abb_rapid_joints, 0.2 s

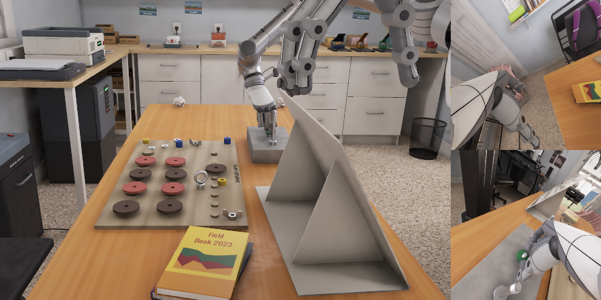R joints 58 100 -94 100 144 -59 -101, 367 -539 63, -14 1 -99, 8 100 0, 11, tips 16 31 123, 18 70 124, 7 48 73, -11 45 65. L joints 62 65 -31 120 65 -98 57, 638 283 389, 0 0 -100, -100 0 0, 104, tips 9 10 133, 25 -112 135, 6 -113 135, -11 -113 131. Torso joints 653. Base. Camera 864 626 453, -27 -90 -34, -96 28 2
T_ROB_R: MoveAbsJ [58.4,99.7,-93.7,99.6,144.4,-59.3,-100.5], vmax, fine, tool0;
T_ROB_R: g_MoveTo 11.4;
T_ROB_R: Set_thumb [16.5,31.3,122.7];
T_ROB_R: Set_index [17.9,70.0,123.8];
T_ROB_R: Set_middle [6.7,47.8,73.1];
T_ROB_R: Set_ring [-10.9,44.8,65.2];
T_ROB_L: MoveAbsJ [61.7,64.5,-30.6,119.8,65.2,-98.2,57.1], vmax, fine, tool0;
T_ROB_L: g_MoveTo 103.7;
T_ROB_L: Set_thumb [8.8,10.0,133.1];
T_ROB_L: Set_index [24.9,-112.4,134.8];
T_ROB_L: Set_middle [6.5,-112.6,135.3];
T_ROB_L: Set_ring [-11.3,-113.3,131.3];
Set_torso [653.5];
Set_base [0.0,0.0,0.0];

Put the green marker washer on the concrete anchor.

T_ROB_R: g_MoveTo 13.5;
T_ROB_R: Set_thumb [15.9,28.8,122.7];
T_ROB_R: Set_index [17.3,72.5,123.8];
T_ROB_R: Set_middle [6.7,47.8,74.7];
T_ROB_R: Set_ring [-10.9,44.3,66.2];
